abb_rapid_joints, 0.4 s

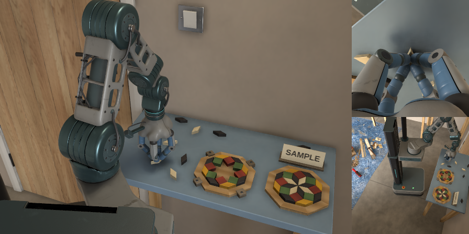R joints -30 53 19 134 0 26 -20, 463 -22 828, 0 0 -100, 100 -4 0, 6, tips 0 -12 157, 13 0 157, 0 13 157, -13 0 157. Torso joints 583. Base. Camera -432 -164 1626, 81 7 -58, 8 -100 -1
MoveAbsJ [-30.4,52.6,19.3,134.2,0.0,26.5,-19.9], vmax, fine, tool0;
g_MoveTo 6.0;
Set_thumb [0.0,-12.2,156.8];
Set_index [12.9,0.0,156.9];
Set_middle [0.0,12.8,156.8];
Set_ring [-12.9,0.0,156.5];
Set_torso [582.8];
Set_base [0.0,0.0,0.0];

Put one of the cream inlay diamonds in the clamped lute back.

MoveAbsJ [-29.6,53.0,15.2,134.5,0.0,30.3,-21.2], vmax, fine, tool0;
g_MoveTo 0.0;
Set_thumb [0.0,-3.6,153.4];
Set_index [-0.7,0.0,150.3];
Set_middle [0.0,-0.8,150.2];
Set_ring [0.7,0.0,150.3];
Set_base [0.1,0.0,0.0];
